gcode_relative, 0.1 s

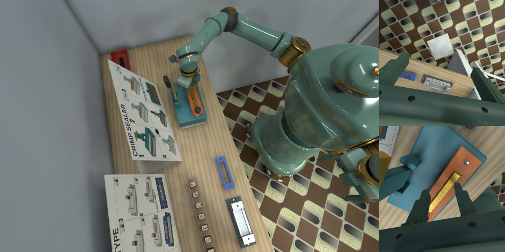R 618 -308 115, 0 0 -100, -77 -64 0, 43. L 381 239 277, 0 0 -100, 0 100 0, 110. Base. Camera 794 144 876, -13 -35 -93, -92 39 -2

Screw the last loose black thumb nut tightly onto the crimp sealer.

T1 G91 G1 X-0.8 Y-19.7 Z0.1 A0.2 B0.0 C11.3 S42.9
